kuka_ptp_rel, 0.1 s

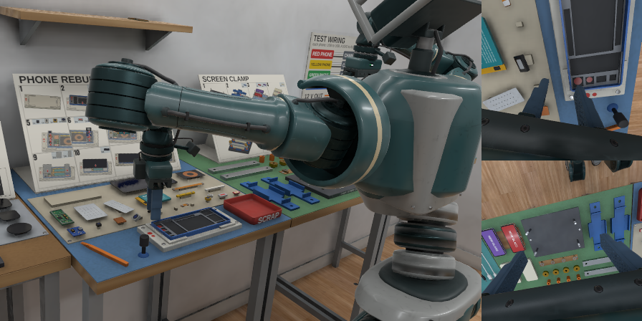R joints 125 68 -91 124 -60 108 -119, 312 -272 272, 0 0 -100, 0 100 0, 110. L joints 110 66 -124 116 -89 72 -65, 397 308 41, 1 -1 -100, -93 37 -1, 39. Torso joints 369. Base. Camera -346 793 460, 68 -67 -31, -67 -73 11

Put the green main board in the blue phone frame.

L: PTP_REL {A1 -0.82, A2 -0.23, A3 0.67, A4 -4.67, A5 1.03, A6 0.16, A7 -12.84}
L: GRIP(35.0)
